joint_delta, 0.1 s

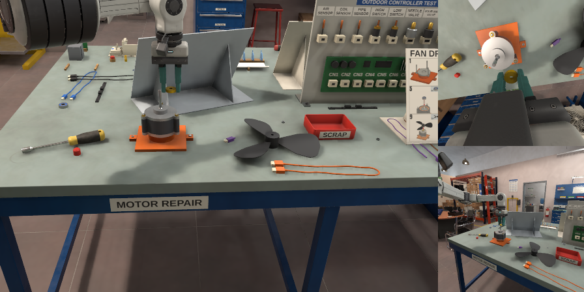R joints -44 77 89 97 -78 -92 -65, 793 -55 1064, 0 0 -100, 22 -98 0, 29. Torso joints 565. Base. Camera -205 -300 1479, 86 9 -51, 13 -99 4

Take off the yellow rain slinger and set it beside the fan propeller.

R531474527520529519443471 B500500500
